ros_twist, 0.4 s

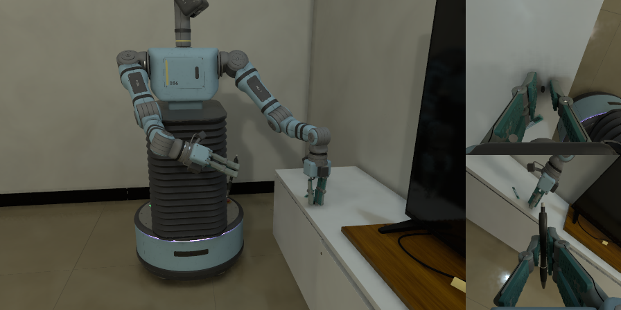R 487 137 598, -6 90 -43, 80 30 52, 9. L 405 446 448, 0 0 -100, 22 -98 0, 20. Camera 1545 0 963, -95 12 -28, 13 99 0

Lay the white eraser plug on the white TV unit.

right_twist: {linear: {x: 0.000, y: 0.000, z: 0.000}, angular: {x: 0.00, y: 0.00, z: 0.00}}
right_gripper: {position: 0.000}
left_twist: {linear: {x: 0.010, y: -0.094, z: 0.143}, angular: {x: -0.11, y: -0.21, z: 0.03}}
left_gripper: {position: 0.020}
